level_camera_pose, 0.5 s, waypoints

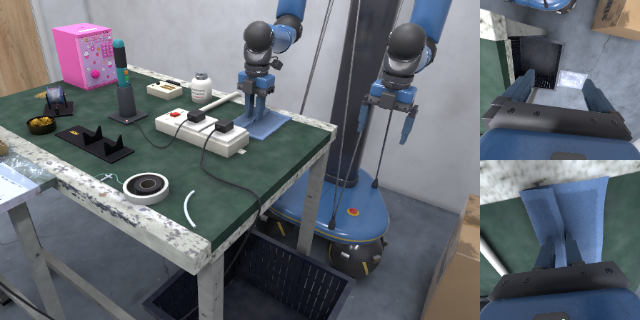R 57 438 970, 0 100 0, 82 -1 -57, 23. L 371 401 805, 0 100 0, 82 0 -57, 94. Camera 1210, 2 52 85, 100 -4 0
R514610492500600500582499443023 L593600451500600500582500443094

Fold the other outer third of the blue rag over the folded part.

R524608486500600500583500444030
